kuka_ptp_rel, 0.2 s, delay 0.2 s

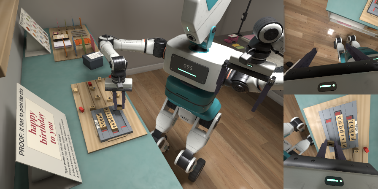R joints 94 51 -84 113 -84 97 21, 413 -215 86, 0 0 -100, 66 -75 0, 29. L joints 153 57 -103 110 -42 115 -120, 280 265 335, 0 0 -100, 0 -100 0, 128. Torso joints 264. Base. Camera 928 330 779, -61 -48 -63, -64 76 5

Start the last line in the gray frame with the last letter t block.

R: PTP_REL {A1 -0.67, A2 1.13, A3 0.01, A4 0.26, A5 -0.52, A6 -0.37, A7 -6.00}
R: GRIP(0.9)
